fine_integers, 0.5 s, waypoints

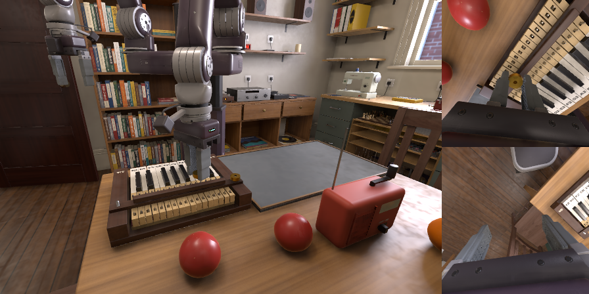R 347 -220 296, 0 0 -100, 0 100 0, 94. L 474 229 119, -1 1 -100, -44 -90 -1, 26. Base. Camera 861 391 341, -90 -25 -36, -27 96 1
34724,-22019,29598,3,-31399,37,9400,47447,22935,11877,-30493,7093,221,2600,0,0,0

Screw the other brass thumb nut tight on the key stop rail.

34721,-22046,29586,2,-31406,16,9400,54841,12164,11729,-30513,6841,103,2165,4,3,-4
